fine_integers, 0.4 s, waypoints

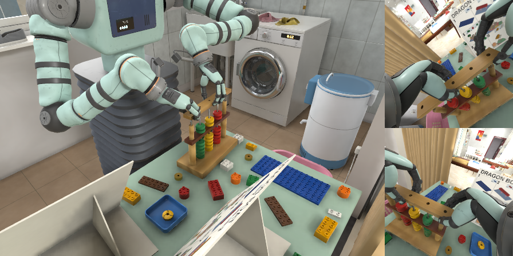R 416 -85 941, -5 53 -85, 100 9 0, 24, tips 13 21 105, 20 57 105, 7 57 105. L 407 18 941, 1 -16 -99, -100 -9 1, 24, tips 12 -20 104, 20 -57 105, 5 -57 104. Base. Camera 864 -548 1320, -58 60 -55, 74 68 -3
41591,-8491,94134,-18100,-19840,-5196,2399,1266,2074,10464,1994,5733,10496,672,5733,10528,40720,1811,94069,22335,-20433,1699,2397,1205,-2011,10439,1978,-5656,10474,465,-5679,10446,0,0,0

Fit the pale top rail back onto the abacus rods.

41602,-8470,93167,-18082,-19847,-5200,900,1554,5054,9257,1861,4395,10017,503,4088,9843,40684,1800,93143,22300,-20445,1708,914,1486,-4853,9441,1790,-4131,9927,441,-4457,9919,-2,3,-1
